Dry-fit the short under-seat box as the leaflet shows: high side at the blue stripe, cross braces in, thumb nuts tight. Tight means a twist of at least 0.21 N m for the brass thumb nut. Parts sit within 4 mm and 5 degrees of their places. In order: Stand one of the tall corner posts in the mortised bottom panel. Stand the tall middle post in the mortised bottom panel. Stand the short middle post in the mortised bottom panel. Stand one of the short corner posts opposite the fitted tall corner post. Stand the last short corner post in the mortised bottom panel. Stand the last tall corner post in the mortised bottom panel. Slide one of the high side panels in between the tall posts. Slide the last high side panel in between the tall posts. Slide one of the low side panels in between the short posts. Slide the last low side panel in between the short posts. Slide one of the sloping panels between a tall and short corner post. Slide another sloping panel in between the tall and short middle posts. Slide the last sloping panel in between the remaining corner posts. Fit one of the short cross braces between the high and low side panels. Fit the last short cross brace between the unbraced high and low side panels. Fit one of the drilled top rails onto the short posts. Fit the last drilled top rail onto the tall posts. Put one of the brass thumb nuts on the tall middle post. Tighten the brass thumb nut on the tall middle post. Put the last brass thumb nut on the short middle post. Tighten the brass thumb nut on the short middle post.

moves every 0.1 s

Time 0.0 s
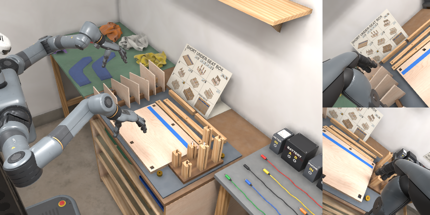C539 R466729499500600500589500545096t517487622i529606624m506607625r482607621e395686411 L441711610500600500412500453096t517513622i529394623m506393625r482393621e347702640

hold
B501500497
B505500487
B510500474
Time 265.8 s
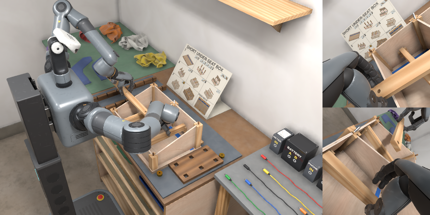C539 R505766540525596512447503585046t517516623i526578624m506578625r487540567e479682440 L457749600507600505419509442028t515486624i524442626m506441626r488467568e381652634

R510468493500499503500 L501501491
R521470485501499506500 L503502485
R532472478502498508500 L505502478
R540475473502498510500 L507503471e534488477
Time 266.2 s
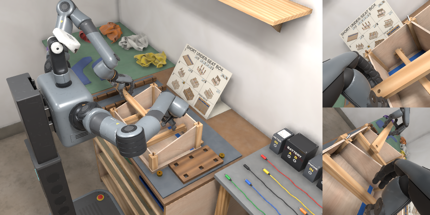C539 R513753535518597514446498584046t517516623i526578624m506578625r487540567e476683437 L458749594507600505419509442028t515486624i524442626m506441626r488467568e388649630

R544476471502497512500 L508505465e539489472
R545477470502497512500 L508505462e539493470
R546477469502497512500 L507505460
R546477469502497512500 L507505460
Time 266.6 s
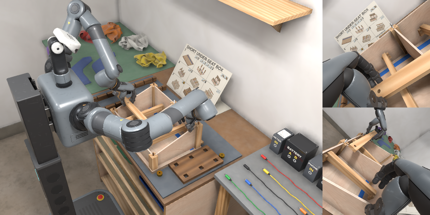C539 R531742522501598518444486581046t517516623i526578624m506578625r487540567e481680442 L461751578507600506419509441028t515486624i524442626m506441626r488467568e405646617

R544478470502497511500 L507506460
R541480472502498510500 L508506460
R537482476502498509500e525511529 L507506460500501500500
R530486480501498508500e523516527 L506505462
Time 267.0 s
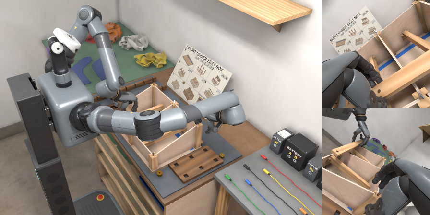C539 R548733510485596522444473578046t517516623i526578624m506578625r487540567e491681454 L464754560507600506419509442028t515486624i524442626m506441626r488467568e419647603

R522491484500499506500e519515523 L506504465
R514494490500499504500e513511517 L505503471
R508497495 L503503478
R503499498 L503501486
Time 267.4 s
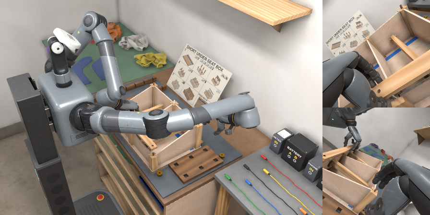C539 R555730505478595523444469577046t517516623i526578624m506578625r487540567e497686461 L466756547507600506419509442028t515486624i524442626m506441626r488467568e426650592

L502501492
L500500497
hold
hold
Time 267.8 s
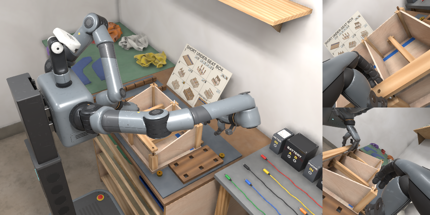C539 R555730505478595522444469577046t517516623i526578624m506578625r487540567e497686462 L467756545507600506419509442028t515486624i524442626m506441626r488467568e427650590

L500505500
L500509501499500501500
L500508501
L500505501500500500500
